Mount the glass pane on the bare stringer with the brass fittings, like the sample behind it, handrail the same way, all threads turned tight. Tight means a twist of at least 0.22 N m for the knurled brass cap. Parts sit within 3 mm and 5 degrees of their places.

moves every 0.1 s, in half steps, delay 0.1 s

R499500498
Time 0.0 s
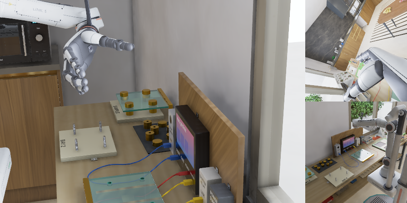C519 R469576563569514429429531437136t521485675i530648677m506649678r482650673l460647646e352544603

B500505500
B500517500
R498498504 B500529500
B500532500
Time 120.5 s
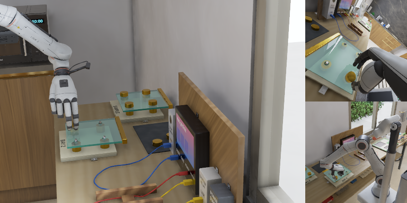C519 R416681717500600499521499402064t509520676i534606678m509606678r486557593l469555585e344557690

R541500463t508497501
R524500445t510504501
R493500432t508512501
R464502431t502517500
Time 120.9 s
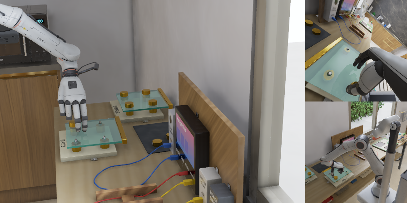C519 R423681708500600501521500402073t528511677i534606678m509606678r486557593l469555585e345556686

R464500454t494516499
R479502482t490509499
Rt497503500
Rt499501500
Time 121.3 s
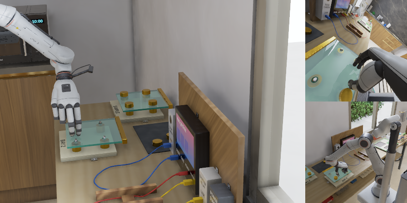C519 R418681702500600500521500402057t521527676i534606678m509606678r486557593l469555585e342554682

Rt500501500
Rt500501500
R479498504
R444498516
R440498535
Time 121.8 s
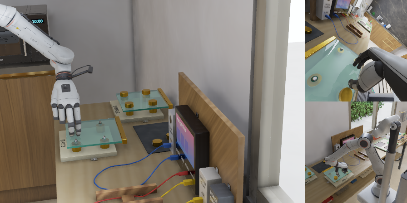C519 R415681703500600500521500402057t521528677i534606678m509606678r486557593l469555585e339553682

R470498558
R509500563
R535500549
R550498523
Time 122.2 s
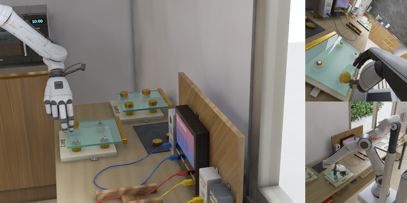C519 R411681715500600499521499402057t517528676i534606678m509606678r486557593l469555585e341556689

R556498498t506502500
R550500474t507506500
R538500451t506511500
R512500436t502513499
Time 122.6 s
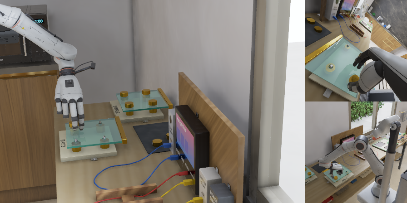C519 R421681714500600500521500402066t524519677i534606678m509606678r486557593l469555585e346558688

R477498429t498513499
R448498450t495508499
R427498489t496501500
R436498530t498496500
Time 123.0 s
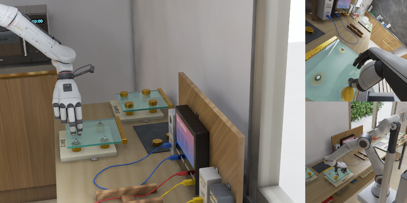C519 R415681703500600501521501402051t523533676i534606678m509606678r486557593l469555585e339552682

R470498558t499495500
R509500563
R535500549t500498500
R551498525
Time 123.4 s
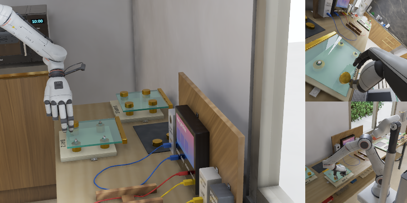C519 R411681714500600499521499402056t517528676i534606678m509606678r486557593l469555585e341555688

R556498498t507501501
R552500482502492499500
R547500473502478499500t507511500
R518500487502450499500t503513499
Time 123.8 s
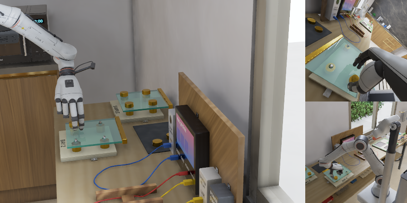C519 R421681715500600500526500404064t523520677i534606678m509606678r486557593l469555585e345557688

R472498520502416499500t500511499
R447498536501394497500t495506499
R447500528499386498500t490498500
R461502510498410501500t484497500
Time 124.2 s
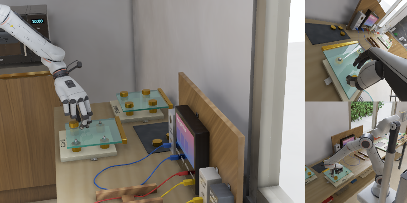C519 R417681720500600500578500438053t533532676i534606678m509606678r486557593l469555585e331549678

R484500501501456502500t488499500
R497500499502488499500t496497500
Rt500497500
R500498500
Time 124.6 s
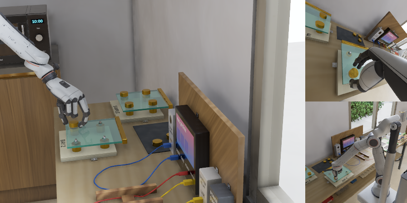C519 R414682721500600500593500465055t519530676i534606678m509606678r486557593l469555585e327547675

R502498499501480502500t502504500i500494499m500496500
R501498497501442502500i500494499
R500498496502424499500i500495500m500496500
R498496497502450499500t500503500i500497500m500496500
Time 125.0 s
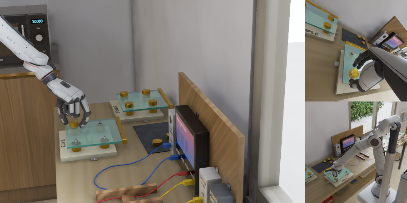C519 R414682721500600500600500491048t521532676i534600677m509602678r486557593l469555585e324546669

R496498498502482499500i500497500m500496500
Rt500503500i500496500m500496500
Rt500503500i500496500m500496500
Rt500503500i500496500m500496500
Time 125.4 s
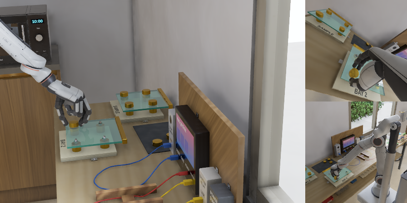C519 R414682721500600500600500506041t522535676i534597678m509598678r486557593l469555585e323545668

Rt500503500i500496500m500496500
Rt500503500i500496500m500496500
R499498498500502500500t500499500i500501500m500496500
R499498498500508500500t500505499i499497499m500498499
